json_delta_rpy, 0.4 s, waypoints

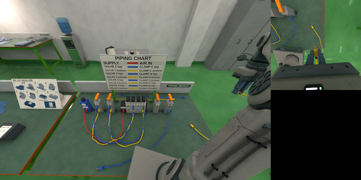R 458 -236 447, -17 -4 -99, 25 -97 0, 13. Base. Camera 3 173 764, 70 20 -69, 27 -96 0

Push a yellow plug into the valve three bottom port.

{"arm": {"position": {"x": 0.0, "y": 4.8, "z": -3.7}, "rotation": {"roll": 0.2, "pitch": -0.1, "yaw": -0.3}, "grip": 0.00}}
